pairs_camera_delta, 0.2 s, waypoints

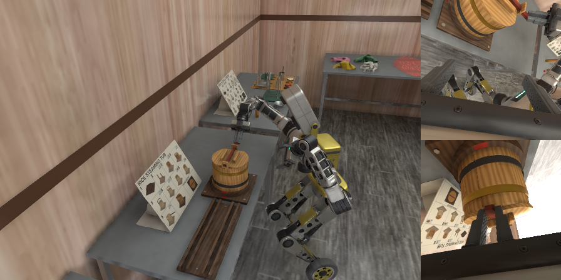R 154 8 1810, -24 93 -26, 93 15 -33, 15. L 338 76 1496, -34 30 89, 26 -88 39, 110. Base. Camera 1117, -4 -87 -50

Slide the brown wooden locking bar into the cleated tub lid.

R: position x=-1 y=+3 z=-5 rotation rx=-0.1 ry=+0.0 rz=+0.0 grip=-14 | L: position x=+0 y=+0 z=+0 | base forward=+0 left=+0 turn_left=+0.0
